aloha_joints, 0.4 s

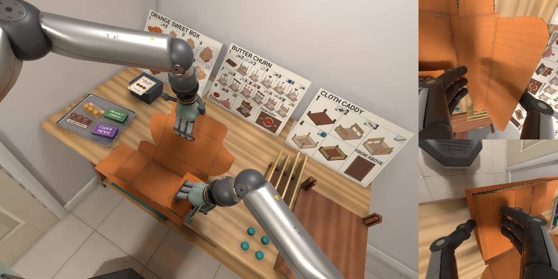R joints 70 33 -83 102 -67 -7 63, 490 -21 85, 0 41 -91, 0 91 41, 46, tips 0 -33 145, 23 31 147, 0 31 147, -23 31 147. L joints 107 22 -110 80 -65 10 -28, 675 98 230, 24 -13 -96, 97 5 24, 76, tips 0 47 145, 23 -46 147, 0 -46 147, -23 -46 147. Torso joints 765. Base. Camera 210 -106 828, 59 17 -79, 50 -85 19
[1.868, 0.383, -1.923, 1.388, -1.131, 0.171, -0.491, 0.60, 0.000, 0.047, 0.145, 0.023, -0.046, 0.147, 0.000, -0.046, 0.147, -0.023, -0.046, 0.147, 1.226, 0.580, -1.447, 1.779, -1.172, -0.116, 1.096, 0.37, 0.000, -0.033, 0.145, 0.023, 0.031, 0.147, 0.000, 0.031, 0.147, -0.023, 0.031, 0.147, 0.765, 0.000, 0.000, 0.000]

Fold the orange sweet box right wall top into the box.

[1.942, 0.502, -1.869, 1.718, -1.192, 0.120, -0.301, 0.60, 0.000, 0.048, 0.145, 0.023, -0.046, 0.147, 0.000, -0.046, 0.147, -0.023, -0.046, 0.147, 1.224, 0.577, -1.453, 1.774, -1.171, -0.123, 1.089, 0.36, 0.000, -0.033, 0.144, 0.023, 0.032, 0.147, 0.000, 0.031, 0.146, -0.023, 0.031, 0.146, 0.766, 0.000, 0.000, 0.000]
